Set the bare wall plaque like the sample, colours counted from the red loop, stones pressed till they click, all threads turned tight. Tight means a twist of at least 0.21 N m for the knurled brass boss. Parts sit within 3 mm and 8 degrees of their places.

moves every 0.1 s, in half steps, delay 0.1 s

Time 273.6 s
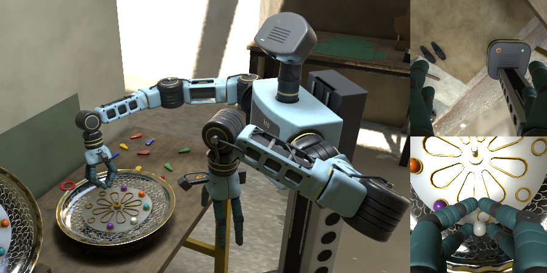C530 R418705517517596479419501442000t519492630i519507629m481516631r481486631e472644574 L512648414500600500472500596112t519566631i519434631m481434631r481566631e580618390

R500514496t500510495i500485492m500481491r500519491
Rt500503499i500494498m500490496r500510496
Rt500498501i500501501m500497499r500503499
hold
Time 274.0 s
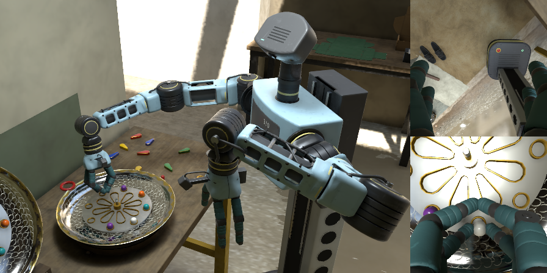C530 R418707516516596478419501442000t519494629i519506629m481516631r481487631e472646570 L512648414500600500472500596112t519566631i519434631m481434631r481566631e580618390

Ri500501500
Rt500502499i500497498m500493498r500507497
Rt500507497i500490495m500486495r500514494
Rt500510495i500485492m500481492r500519491
R502498505t500507497i500490495m500485494r500515494
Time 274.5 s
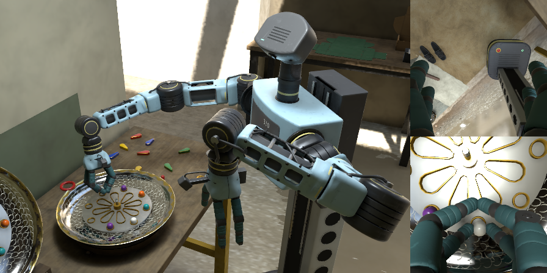C530 R418707516516596478419501442000t519494629i519505629m481516631r481487630e472646570 L512648414500600500472500596112t519566631i519434631m481434631r481566631e580618390

Rt500499500i500501500m500496498r500505498
Rt500498501m500497499r500503499
Ri500501501
Rr500504499
Rt500505498i500494497m500489496r500511496
Rt500510495i500486492m500482492r500518492
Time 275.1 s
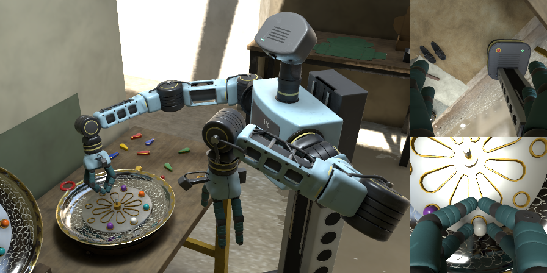C530 R418707516516596478419500442000t519492630i519507630m481517631r481487631e472646570 L512648414500600500472500596112t519566631i519434631m481434631r481566631e580618390

Rt500510495i500485492m500481492r500519491
R503502503t500502499i500496498m500491497r500508497
R505506504497500501500t500498501i500502501m500496499r500503499
R507512505
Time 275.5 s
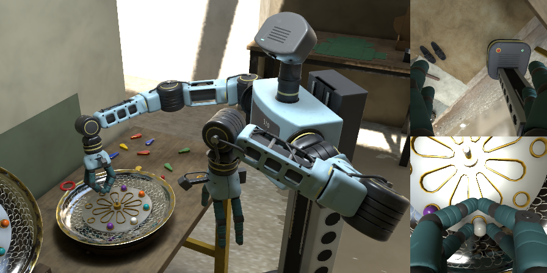C530 R418707516516596478419500442000t519493629i519505629m481516630r481487631e472646570 L512648414500600500472500596112t519566631i519434631m481434631r481566631e580618390

R505514504m500496499
R503514503t500501499i500498499m500493498r500506498
R503512503t500507497i500490495m500486495r500514494
R504508502t500510495i500485492m500481492r500519491
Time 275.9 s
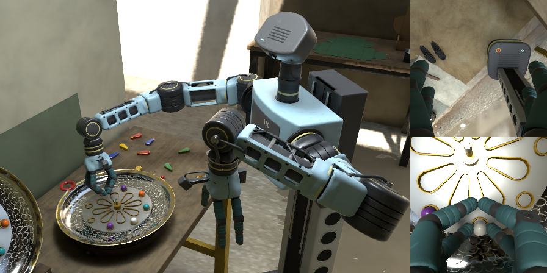C530 R418710516516596477419500442000t519492630i519507629m481516631r481487631e472647572 L512648414500600500472500596112t519566631i519434631m481434631r481566631e580618390

Rt500507497i500489495m500484494r500516493
Rt500500501i500499500m500494498r500505498
Rt500498501i500502501m500496499r500503499
Rm500496499
hold
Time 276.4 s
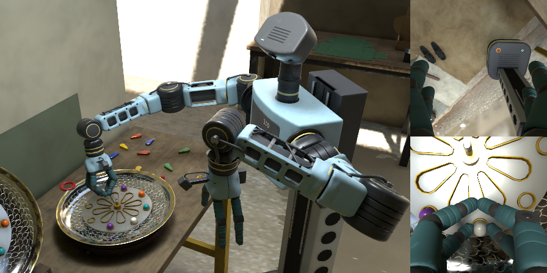C530 R418711516516596477419500442000t519492630i519507629m481516631r481487631e473647572 L512648414500600500472500596112t519566631i519434631m481434631r481566631e580618390

Rt500504498i500494497m500490496r500510496
Rm500489496
Rt500498500i500501500m500494498r500505498
Rt500489501i500512502m500501500r500496500
Rt500485501i500516502m500505500r500492500
Rt500488501i500514502r500492500
Rt500494501m500504500
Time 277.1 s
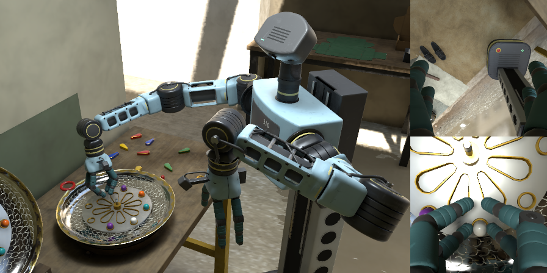C530 R418711516516596477419500442013t519484630i519514630m481518631r481484631e473647572 L512648414500600500472500596112t519566631i519434631m481434631r481566631e580618390

Rm500502500r500498500
Ri500501500
Rt500501500
R501494503
R501486503m500499500
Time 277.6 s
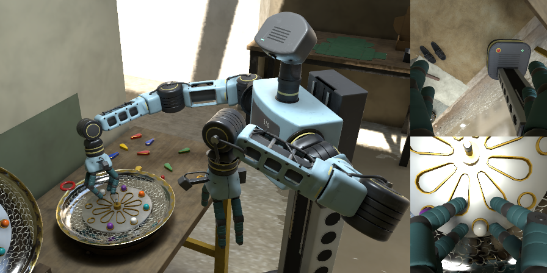C530 R418711516516596477419500442027t519478631i519521631m481521631r481479631e473647572 L512648414500600500472500596112t519566631i519434631m481434631r481566631e580618390

R499472502
R500468500
R502474501
hold
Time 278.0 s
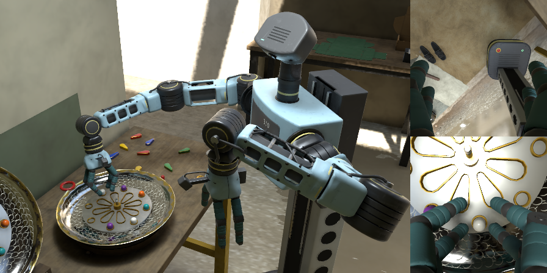C530 R418707516516596477419500442026t519479631i519521631m481521631r481479631e472646572 L512648414500600500472500596112t519566631i519434631m481434631r481566631e580618390

hold
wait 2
Rt500504500i500497500m500497500r500503500
R502498501t500505500i500495500m500496500r500504500
Rt500505500m500496500
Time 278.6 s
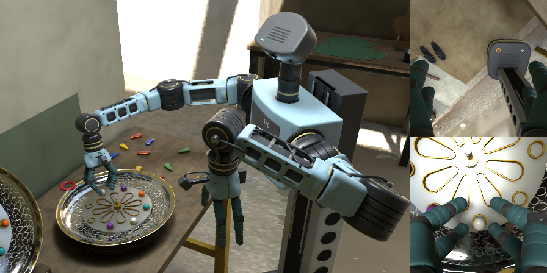C530 R418706516516596477419500442025t519479631i519521631m481520631r481479631e472646572 L512648414500600500472500596112t519566631i519434631m481434631r481566631e580618390

R502498501501498498500t500505500i500495500m500496500r500504500
Rt500505500i500495500m500496500r500504500
R502502501t500505500i500495500m500496500r500504500
R502506501t500505500i500495500m500496500r500504500
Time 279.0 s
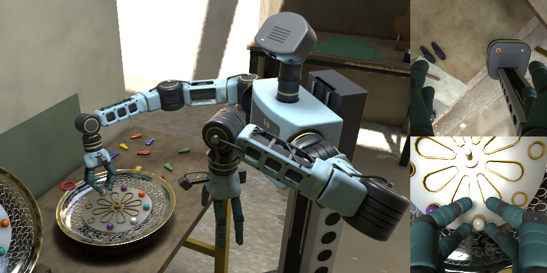C530 R418706516517596478419500441013t519486631i519515631m481515631r481484631e472646571 L512648414500600500472500596112t519566631i519434631m481434631r481566631e580618390

R501510503t500505500i500495500m500496500r500504500
R501512503t500505500i500495500m500496500r500504500
R501512503t500505500i500495500m500496500r500504500
R504514502t500504500i500495500m500496500r500504500
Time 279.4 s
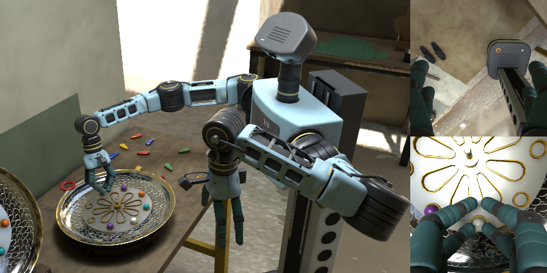C530 R417707516517596478419501441001t519492631i519510631m481511631r481488631e472646570 L512648414500600500472500596112t519566631i519434631m481434631r481566631e580618390

R504514502i500496500m500496500r500504500
R504514502t500502499i500497499m500498500r500501500
R504518502t500504498i500495497m500496498r500504498
R504522502500500500500
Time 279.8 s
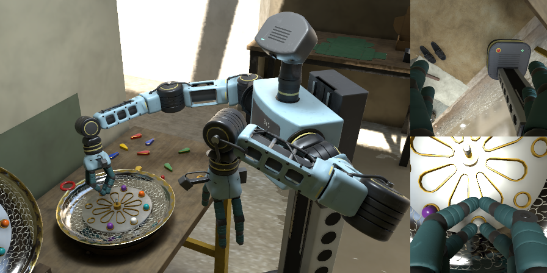C530 R417708516516596478419500441000t519494632i519508632m481509631r481491631e472647570 L512648414500600500472500596112t519566631i519434631m481434631r481566631e580618390

R502526501t500505498i500494497m500495498
R501528503t500504498r500504499
R501528503
hold
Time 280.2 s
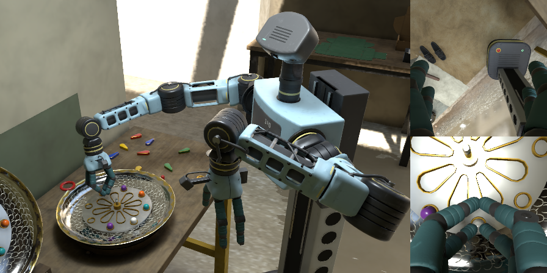C530 R418709516515596478419500441000t519495631i519507631m481508630r481491629e472647569 L512648414500600500472500596112t519566631i519434631m481434631r481566631e580618390

R503526503
Ri500495498
R497502503500500500500
R499502502499500497500t500503499
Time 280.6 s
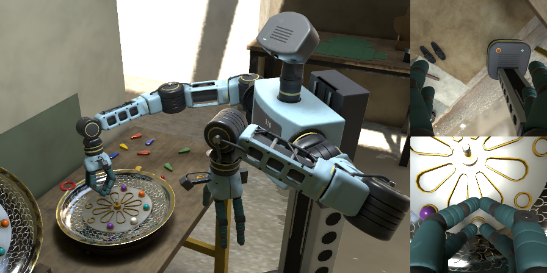C530 R418709516515597479419499441000t519495631i519507631m481508630r481491629e472647569 L512648414500600500472500596112t519566631i519434631m481434631r481566631e579618390

hold
hold
Ri500496498
R503506503t500503498
R505504504t500502498m500497499
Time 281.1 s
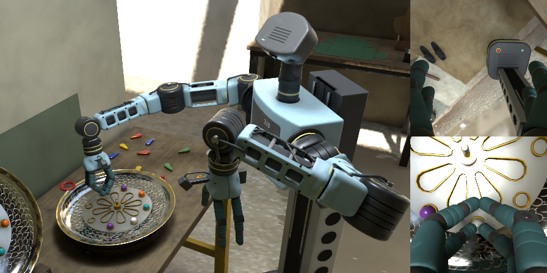C530 R417709516516596479419500441000t519495631i519507631m481507630r481490630e472647569 L512648414500600500472500596112t519566631i519434631m481434631r481566631e580618390

R505490504t500496500i500502499m500502500r500499500
R505474509496504498500t500485501i500513500m500512501r500490501
R508452538492514494500t500478501i500520501m500518501r500483501 L501500503
R516436571484530491500t500481500i500518501m500517501
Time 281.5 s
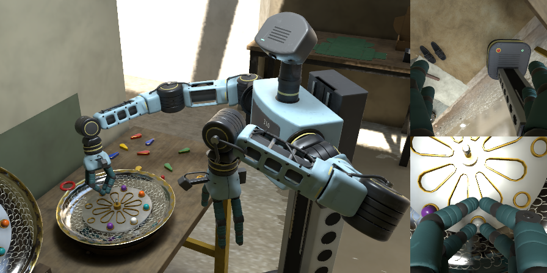C530 R417708516516596478419500441003t519490631i519510630m481510630r481489630e472647570 L512648414500600500472500596112t519566631i519434631m481434631r481566631e580618390

R542430604475548487500m500511500
R570434620467562484500e568494701
R598448623459572485500t500499500r500498500e606494719
R623466616453580487500t500501500
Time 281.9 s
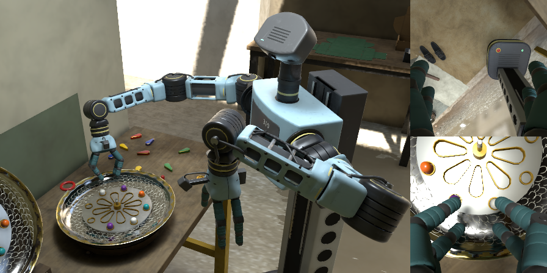C530 R422698528514592464408499460039t519472631i519527632m481526631r481474631e477645593 L512648414500600500472500596112t519566631i519434631m481434631r481566631e580618390

R643492600450584490500i500499500
R654514583448586494500
R657542560448584500500
R650562540450580505500
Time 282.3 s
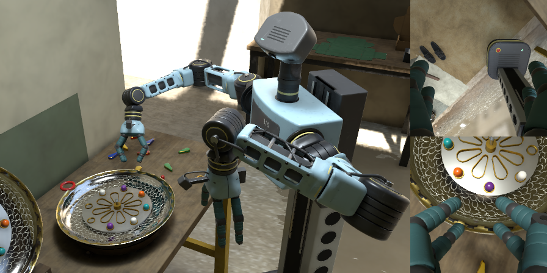C530 R441695545496580440400498503039t519472631i519527632m481527631r481473631e503643625 L512648415500600500472500596112t519566631i519434631m481434631r481566631e580618390

R617560520461562505500
R581550508474544506500
R552542500483530504500
R536540496488522504500
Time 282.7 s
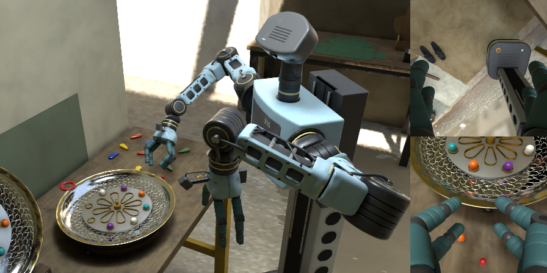C530 R460704549469564430408499539038t519473631i519527632m481527631r481473631e527636636 L512648414500600500472500596112t519566631i519434631m481434631r481566631e580618390

R534536492490518504500
R534532490489516506500
R532534490490516504500
R529542488492516503500 Le500498500
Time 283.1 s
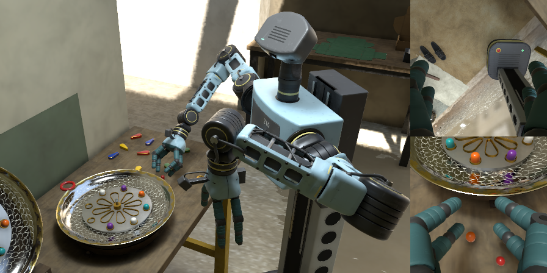C530 R465710548460559430413500550038t519473631i519527632m481527631r481473631e528635636 L512648414500600500472500596112t519566631i519434631m481434631r481566631e580618390

R522542488497514503500e459504489 Le500502500
R516536493
R510520498
hold
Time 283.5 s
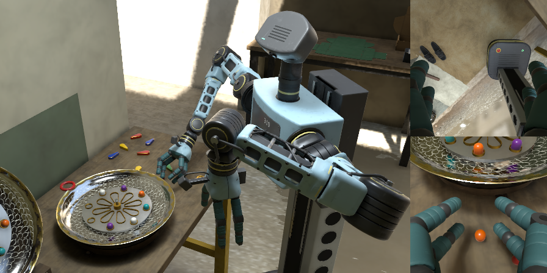C530 R468716547454555431417500556038t519473631i519527632m481527631r481473631e522635635 L512648414500600500472500596112t519566631i519434631m481434631r481566631e579618390

hold
R502502501
hold
hold
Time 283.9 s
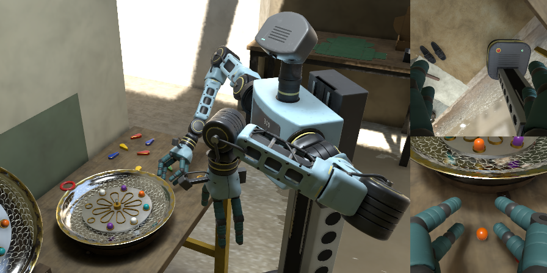C530 R468717546453555431418500557038t519473631i519527632m481527631r481473631e522635634 L512648414500600500472500596112t519566631i519434631m481434631r481566631e580618390

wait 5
R497518501t500505500i500494500m500495500r500505500
R493536501
R493542501t500505500i500494500m500495500r500505500
R496536500t500505500i500494500m500495500r500505500
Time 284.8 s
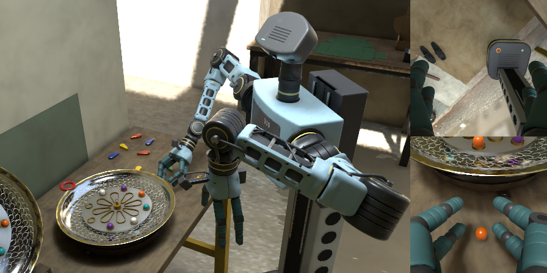C530 R468719546453555431418500557031t519476631i519523632m481524631r481476631e521637634 L512648414500600500472500596112t519566631i519434631m481434631r481566631e580618390

R499522502t500505500i500494500m500495500r500505500
Rt500505500i500494500m500495500r500505500
Rt500505500i500494500m500495500r500505500
Rt500505500i500494500m500495500r500505500
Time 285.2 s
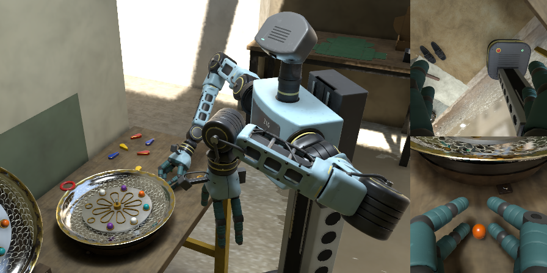C530 R467724546453555431418500557019t519482631i519517632m481519631r481481631e519641634 L512648414500600500472500596112t519566631i519434631m481434631r481566631e580618390

Rt500505500i500494500m500495500r500505500
Rt500505500i500494500m500499500r500501500
Rt500505500i500494500
Rt500505500i500494500
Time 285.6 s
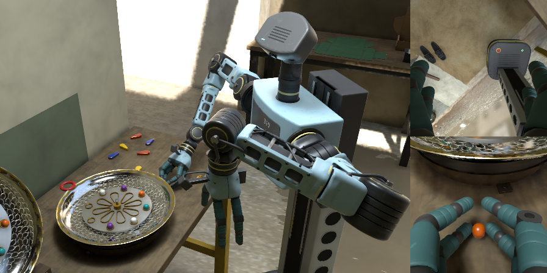C530 R467724547453555431418500557007t519488631i519510632m481516632r481484632e519641634 L512648414500600500472500596112t519566631i519434631m481434631r481566631e580618390

Rt500505500
Rt500505500
Rt500503498i500494497m500493498r500507498
Rt500502498
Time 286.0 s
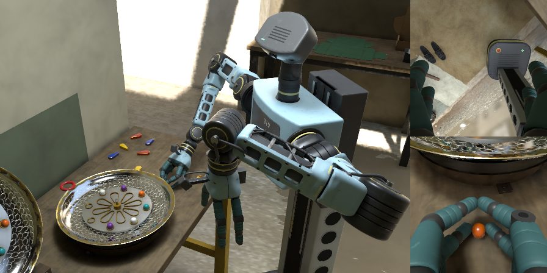C530 R467724547453555431418500557000t519493632i519506632m481516631r481484632e519641634 L512648414500600500472500596112t519566631i519434631m481434631r481566631e580618390

Rm500494498
hold
R502496501
R502486501i500496498
R502470505
